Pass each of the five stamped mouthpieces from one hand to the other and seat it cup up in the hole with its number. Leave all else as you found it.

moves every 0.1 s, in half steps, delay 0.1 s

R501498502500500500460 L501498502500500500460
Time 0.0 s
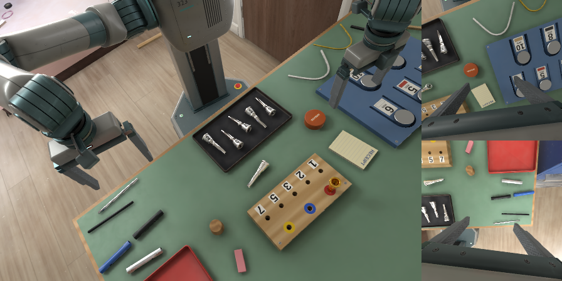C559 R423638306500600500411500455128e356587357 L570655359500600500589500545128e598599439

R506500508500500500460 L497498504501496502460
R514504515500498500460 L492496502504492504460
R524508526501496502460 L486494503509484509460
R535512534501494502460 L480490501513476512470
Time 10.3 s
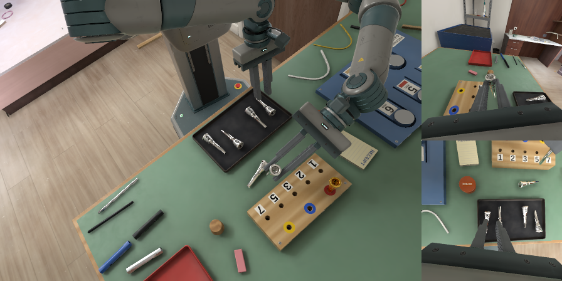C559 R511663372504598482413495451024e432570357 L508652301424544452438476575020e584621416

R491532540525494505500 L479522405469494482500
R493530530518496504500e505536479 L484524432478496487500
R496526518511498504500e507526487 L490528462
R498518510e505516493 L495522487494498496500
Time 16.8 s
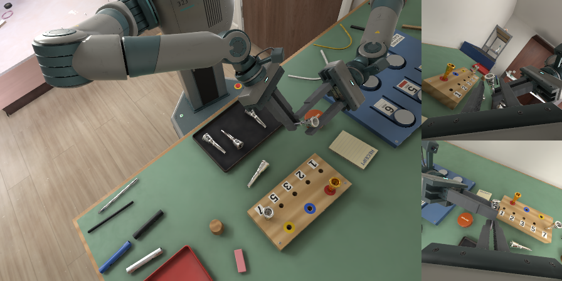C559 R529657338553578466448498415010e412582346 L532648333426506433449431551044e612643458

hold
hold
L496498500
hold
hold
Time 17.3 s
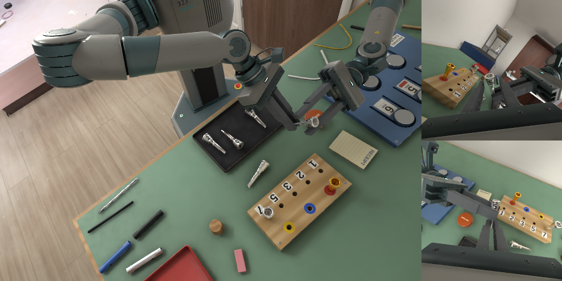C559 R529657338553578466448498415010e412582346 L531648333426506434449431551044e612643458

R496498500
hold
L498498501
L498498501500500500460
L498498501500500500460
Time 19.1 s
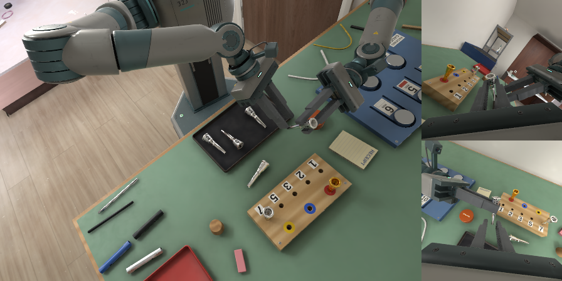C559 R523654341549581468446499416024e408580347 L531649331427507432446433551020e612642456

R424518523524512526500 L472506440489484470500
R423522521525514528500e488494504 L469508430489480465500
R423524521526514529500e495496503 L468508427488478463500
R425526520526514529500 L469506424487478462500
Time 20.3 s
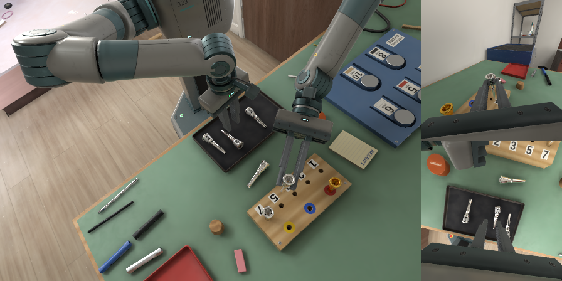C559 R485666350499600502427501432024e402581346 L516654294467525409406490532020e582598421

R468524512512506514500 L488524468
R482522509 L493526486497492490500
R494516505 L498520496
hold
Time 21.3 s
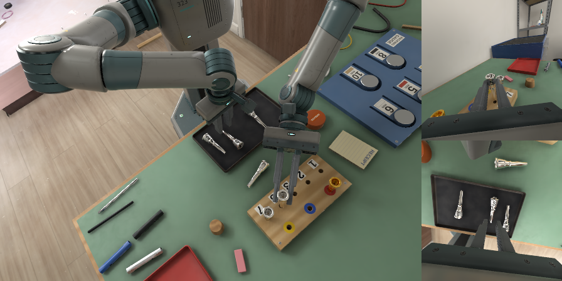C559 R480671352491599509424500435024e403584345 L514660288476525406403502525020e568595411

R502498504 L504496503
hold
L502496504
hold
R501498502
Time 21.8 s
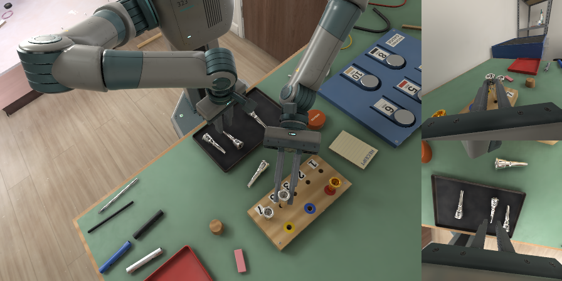C559 R480671352491599509424500434024e403584345 L515659288476525406403502525020e569595412

hold
R501502502 L501498502499500503500
R499510503 L499502503500500504500
R500520504502500499500 L500508504
R500528504 L500512504
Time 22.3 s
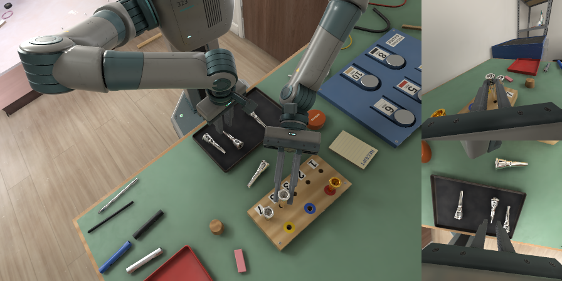C559 R480672352491599509424500434024e403584345 L514660288476525406403500525020e569595412

R499532503 L500518504501500502500
R499532503 L499522503
R499528503e511512495 L499524503
R499524503 L499524503
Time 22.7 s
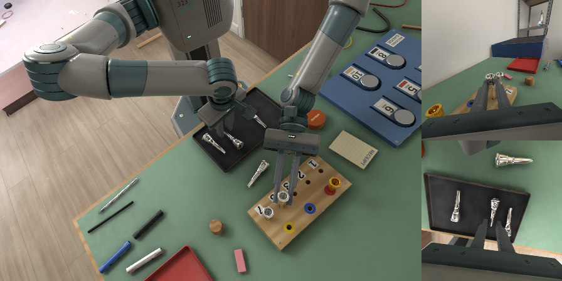C559 R480678352492599510424500434024e403587343 L514663289476525406403499525020e570598411

R501518502 L499522503
R501512502 L501516502
R501508502 L501510502
hold
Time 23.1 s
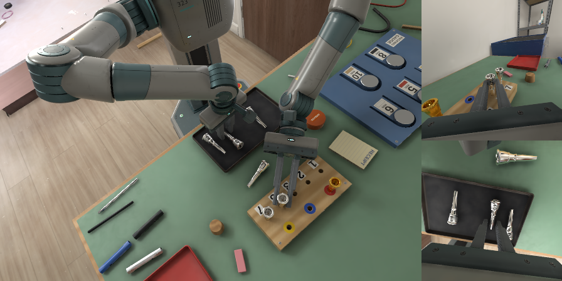C559 R480681352492599510424500434024e404589343 L514667288476525406403499525020e570602410

hold
hold
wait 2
R499498503500500500476 L499498503500502500515
hold
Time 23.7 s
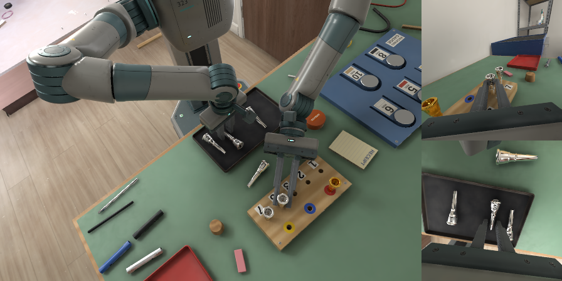C559 R480682352492599510424500434024e404589343 L514668288476525406403499525020e571602410

hold
hold
R501490502 L503494510
R501476502 L505492520e521512510
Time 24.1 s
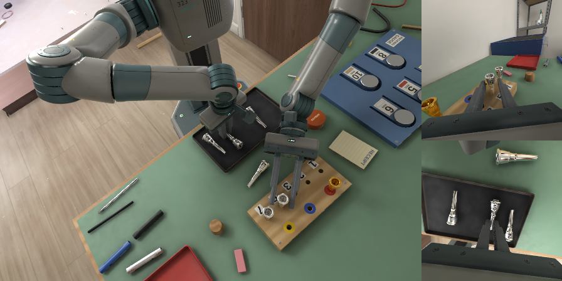C559 R480682352492599510424501434010e404589343 L514668289475525407403499526035e571603410

R501460493496502497500 L509486536501500502500e536508522
R501444479491502491500 L511480553507502505500
R502440459485502483500 L510470564514506511509
R502444441480502474500 L505462567522510516500
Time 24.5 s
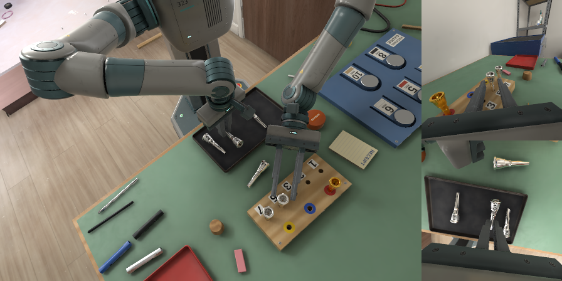C559 R480675350495600508424501435010e402586344 L516666295474527407404497526035e576602414

R506454428475504468500e429496511 L502458562526512521500
R513462424473504464500e434500511 L499458556531514522500
R528464427473504464500 L498458550531516522500
R544464436473504464500 L496458549532516524500
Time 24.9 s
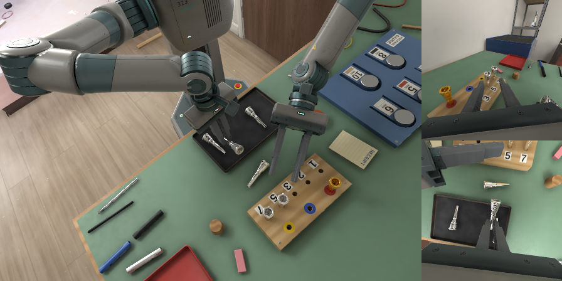C559 R482668338513599494423506436010e390585346 L516659305464537414407481531044e582593423

R560462445473506464500 L497458548532516524500
R574462452470506463500 L497458548532514524500
R580462462474504466500 L495458547531514522500
R577466470476504470500e518498495 L491460545531514522500
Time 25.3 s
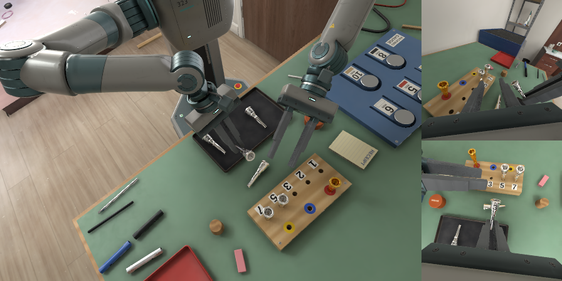C559 R492662328533592478423512437010e386585346 L516652313451546426414462533044e585586430

R563472477481502476500e521498496 L487464540531516522500
R546480484487502482500 L480470532531516522500
R529486492492500488500 L469484518528512520500
L458504497518508513500
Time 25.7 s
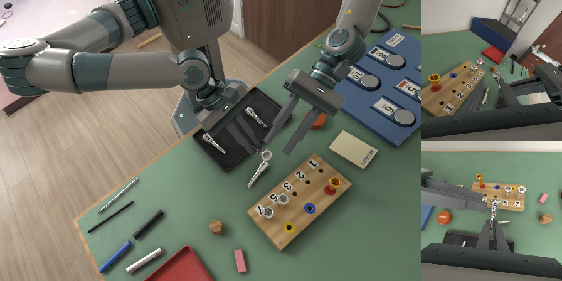C559 R503658324544584469424516437010e388585346 L513647319438551440423445532044e585581434

L456518484510504506500
R501498502499500498500 L463522480504502503500
L477514485
hold
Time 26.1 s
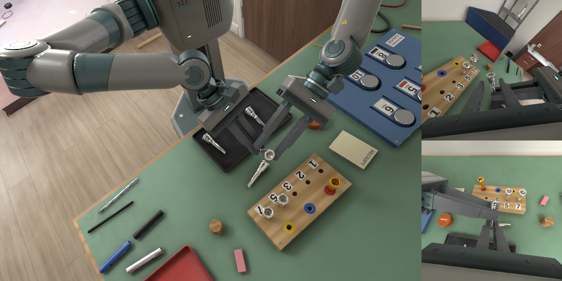C559 R504657323546583468425517436010e389585346 L506650316435552445426439530044e581583428

hold
hold
hold
L499498503500500500460
L499498503500500500460
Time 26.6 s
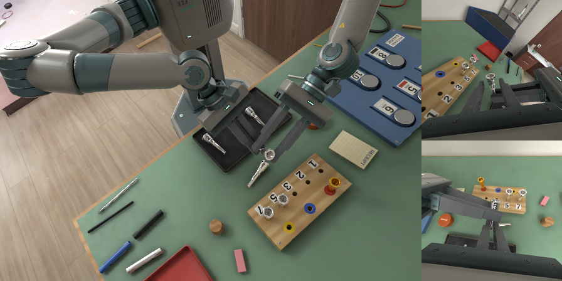C559 R504657323546583468425517436010e389585346 L505650316435552445427439530044e580584427

L499498503500500500463
hold
R499498503498500501514
hold
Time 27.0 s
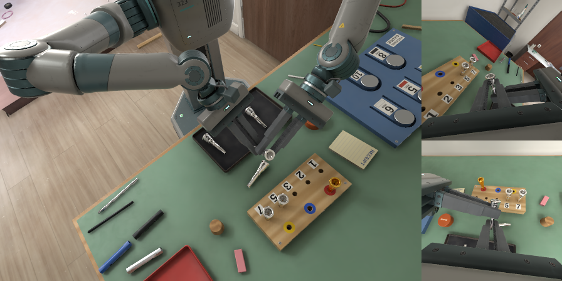C559 R504657323546583468425517436011e389585346 L505650316435552445427439530020e580584427

hold
hold
R499496503
R496490504
R491482509 L501498502
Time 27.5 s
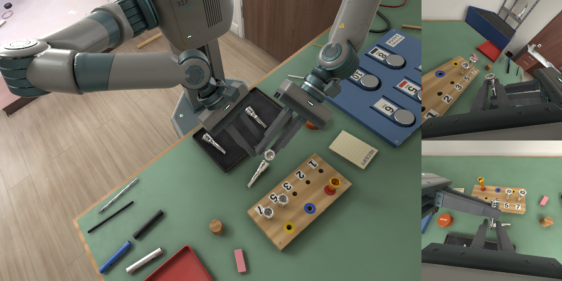C559 R504657323546582467425517436024e389585346 L505650316435552445427439530020e580584427

R479478517504500503500 L505498497494498496500
R469480522506498508500 L510500493489496492500
R462492526510496515500 L517502485482492487500
R455506527513494522500 L524504477478490482500
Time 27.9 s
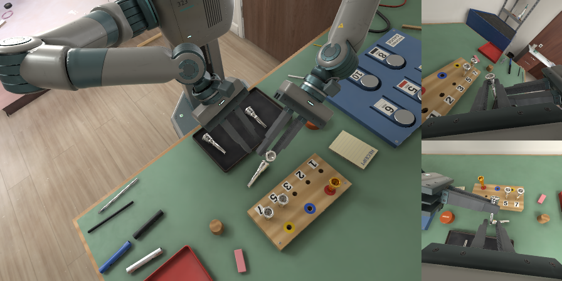C559 R500654326544584469425516436024e386584347 L506651315437551442424442531020e580584427

R454520528516492528500 L531504469471486479500
R451526527517492529500e515496499 L535506467468486476500
R452530529518492531500e521496498 L536506464464484473500
R452530529518492531500e522498495 L537504463464484473500
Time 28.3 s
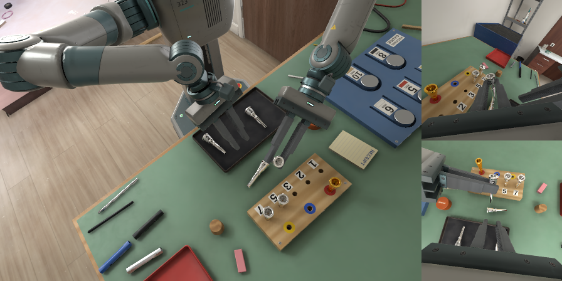C559 R492658330531593479426510434024e386583348 L512652309448548429416458533020e581584427

R452532529518492531500e526504494 L536502464463484471500
R452532529518492531500e527506491 L536504464464484473500
R454534525517492529500e529510490 L537506466464482473500
R458532523516492528500 L535508467464482473500
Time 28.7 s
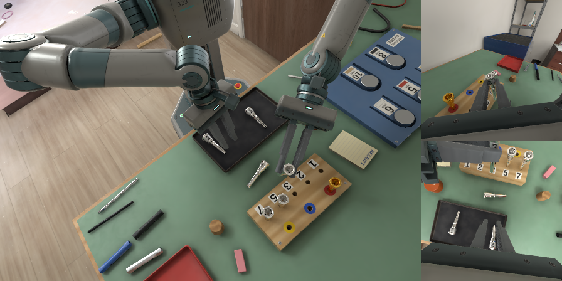C559 R483663334515598490427504431024e389583347 L518653302463539416407480532020e580586425

R463532521514494524500 L532512470467484474500
R471528517512496519500 L526516476471488479500
R481526512 L519522484482492487500
R490522507503498505500 L510526493490496494500
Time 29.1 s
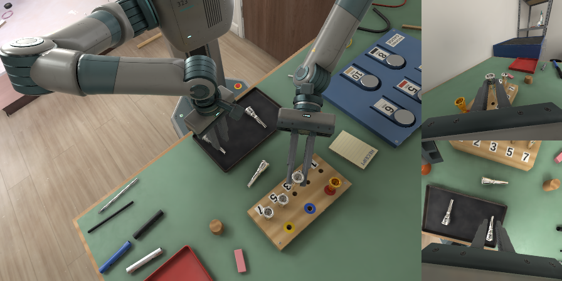C559 R477669337502600499430500429024e393584346 L523656297476527407403499525020e579591421

R497514504 L504518498
hold
hold
hold
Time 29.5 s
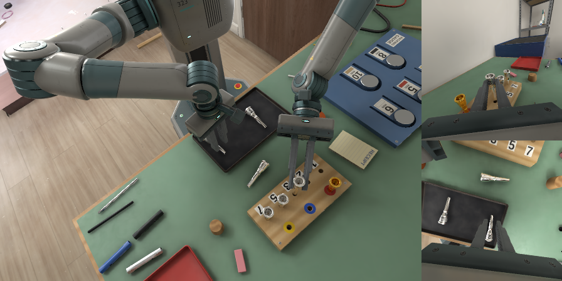C559 R477671337500600499430500428024e393586345 L524659296477525406403501524020e579596419

R499506503 L499502503499500498500
R499514503501500502500 L501508502
R497524504 L501514502
R499530503 L502516504
R499532503e510514493 L500518504
